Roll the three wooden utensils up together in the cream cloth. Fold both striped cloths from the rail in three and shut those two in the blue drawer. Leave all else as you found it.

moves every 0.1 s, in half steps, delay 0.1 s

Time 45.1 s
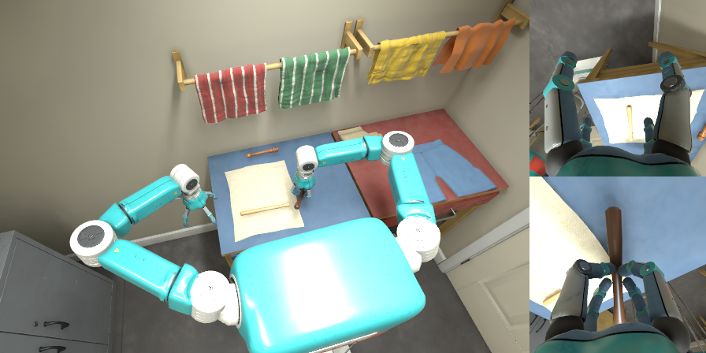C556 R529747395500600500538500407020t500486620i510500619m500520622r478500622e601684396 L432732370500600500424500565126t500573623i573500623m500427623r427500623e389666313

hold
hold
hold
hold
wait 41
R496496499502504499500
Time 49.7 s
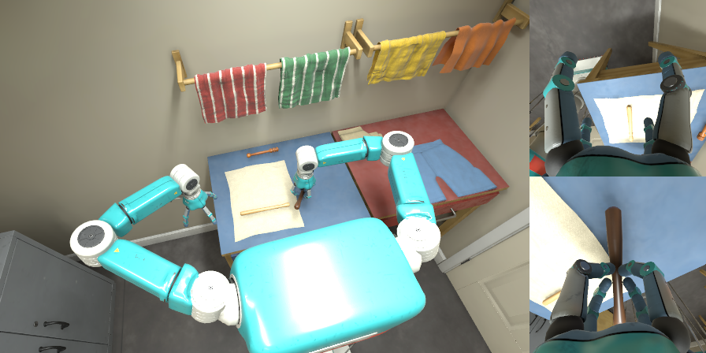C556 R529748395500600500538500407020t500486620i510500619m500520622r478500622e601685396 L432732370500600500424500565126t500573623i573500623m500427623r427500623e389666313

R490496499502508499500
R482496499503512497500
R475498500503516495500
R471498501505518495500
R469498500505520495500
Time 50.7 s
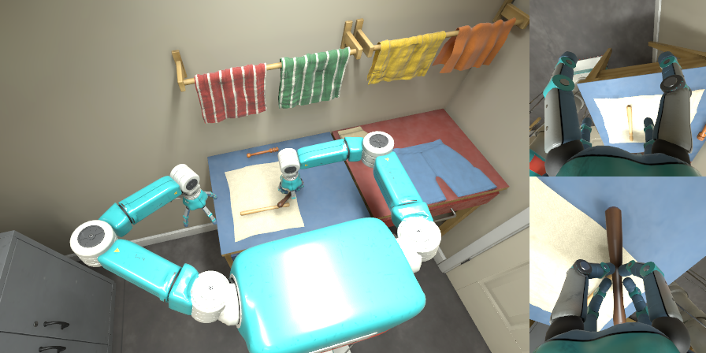C556 R517748396509599505510504401020t500486620i510500619m500520622r478500622e584684396 L432732370500600500424500565126t500573623i573500623m500427623r427500623e389666313

R469498498505520495500
R470498496506522493500
R470500496506522493500
R470500496505520495500
R470500495505520495500
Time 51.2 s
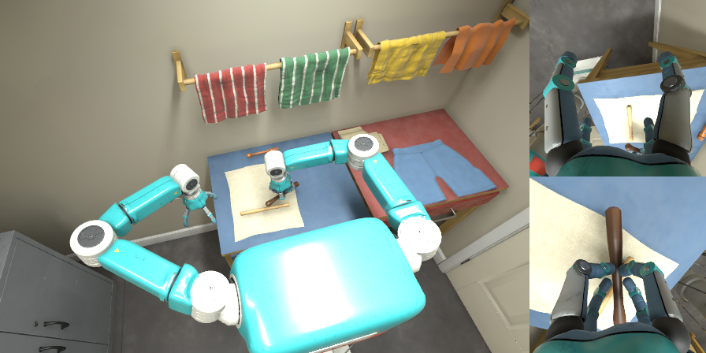C556 R509748396515599508490509401020t500486620i510500619m500520622r478500622e572684393 L432732370500600500424500565126t500573623i573500623m500427623r427500623e389666313

R470500495505522495500
R470502495506522493500
R470506495506522493500
R468508494505520495500
R470508495505520495500
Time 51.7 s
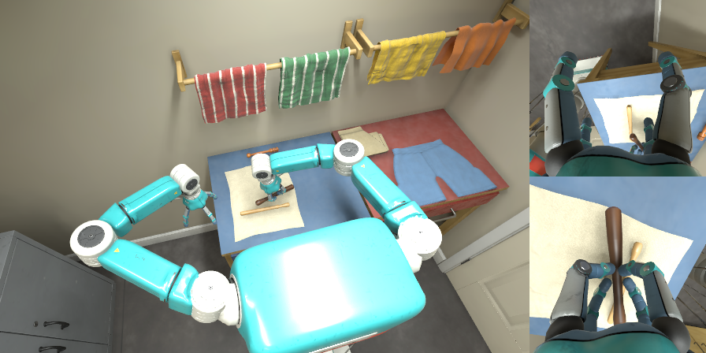C556 R501750395523597508471515405020t500486620i510500619m500520622r478500622e560685389 L432732370500600500424500565126t500573623i573500623m500427623r427500623e389666313

R470508495505522495500
R471510493506522493500
R473512493506520493500
R477510494505516495500
R484506496504512499500
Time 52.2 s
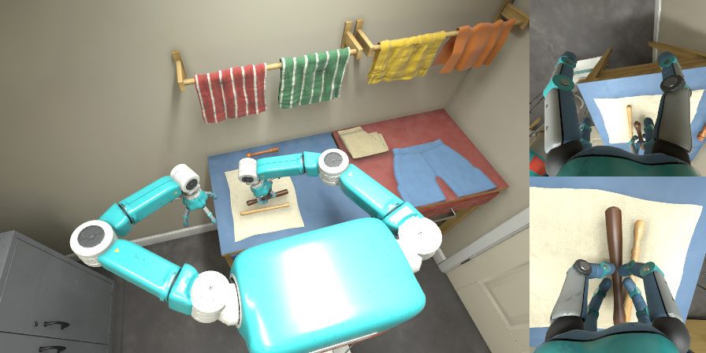C556 R493753394530595508455521413020t500486620i510500619m500520622r478500622e548688381 L432732370500600500424500565126t500573623i573500623m500427623r427500623e389666313

R493500496502506500500
R499498498
hold
hold
hold
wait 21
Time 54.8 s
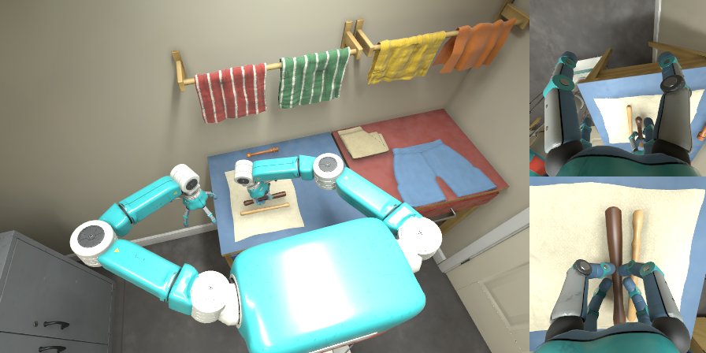C556 R491754394531595508450523416020t500486620i510500619m500520622r478500622e545689379 L432732370500600500424500565126t500573623i573500623m500427623r427500623e389666313

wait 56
R500500498500502500500
R499502498
R499506498500502500500
R499510498501504502500
R499512498
R499514498500504502500e503520497
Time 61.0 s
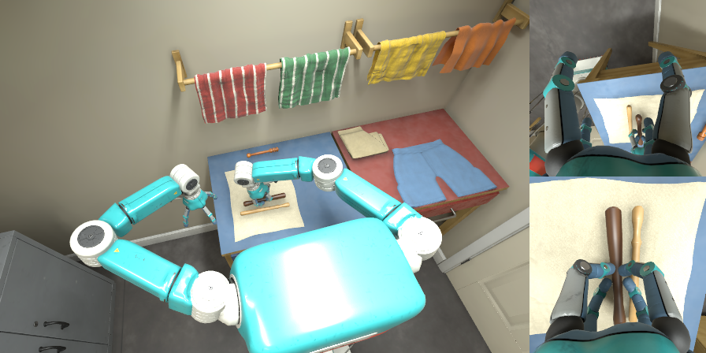C556 R491757394530595507448523418020t500486620i510500619m500520622r478500622e544690378 L432732370500600500424500565126t500573623i573500623m500427623r427500623e389666313

R497514497500504502500e503524495
R497512497500504502500e503520495
R499508498501502502500e498514500
R500504500501502502500e504512501
R500500500
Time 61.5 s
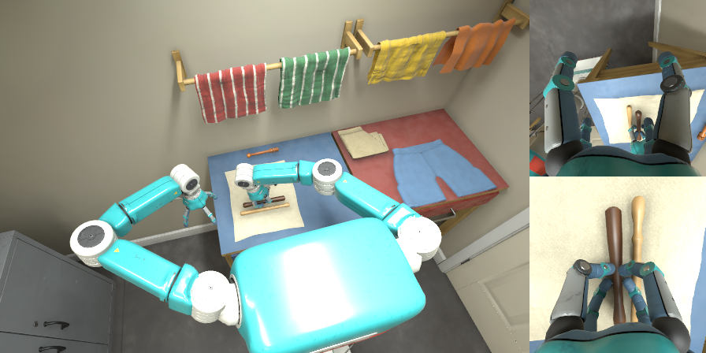C556 R490760393528596506445522419020t500486620i510500619m500520622r478500622e545694377 L432732370500600500424500565126t500573623i573500623m500427623r427500623e389666313

hold
hold
Rt500498501i501500501m500493497r509500497
Rt500497501i503500501m500495497r507500497
R500498498
Rt500499500i501500500m500493497r508500497
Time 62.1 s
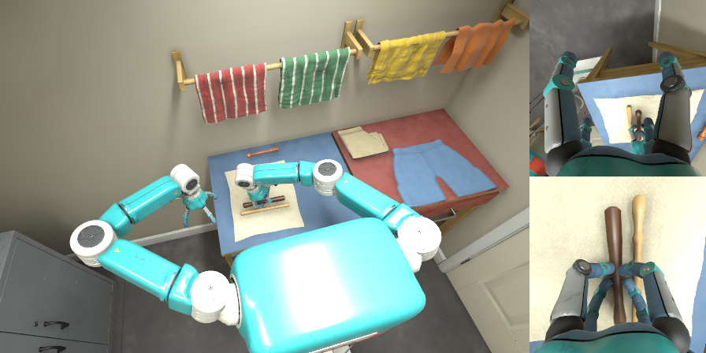C556 R490760393528596506445521420022t500485620i511500619m500520622r478500622e545695377 L432732370500600500424500565126t500573623i573500623m500427623r427500623e389666313

R500500498t500501499i499500499m500491496r509500496
Rt500502499i497500499m500490496r510500496
R500500498t500502499
hold
Ri498500499e500512498
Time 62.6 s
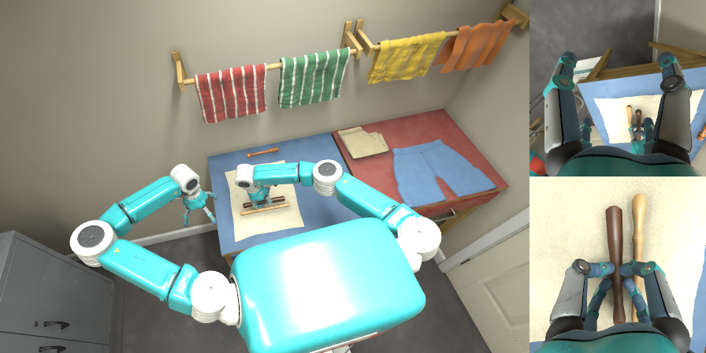C556 R490761393528596506445521420022t500485620i512500619m500520622r478500622e545696377 L432732370500600500424500565126t500573623i573500623m500427623r427500623e389666313

R500498500
hold
hold
Rt500496500i502500500m500503500r498500500
Rt500497499
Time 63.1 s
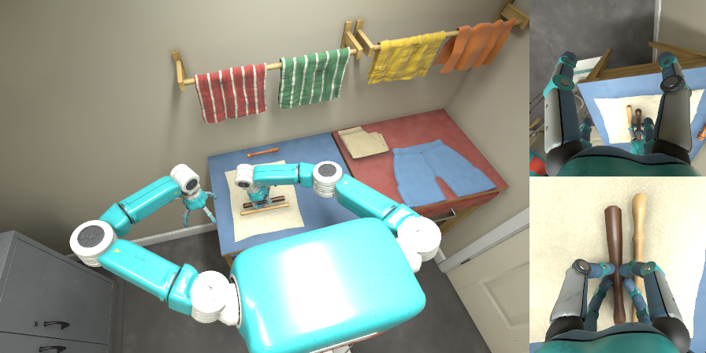C556 R490761393528596506445522420021t500485619i511500619m500520622r478500622e545697377 L432732370500600500424500565126t500573623i573500623m500427623r427500623e389666313

Rt500496499
Rt500495500i502500499m500503499r498500499
Rt500494501i502500500m500501500r498500499
Rt500491503i502500500r496500500
Rt500492503i505500502m500499501r495500501
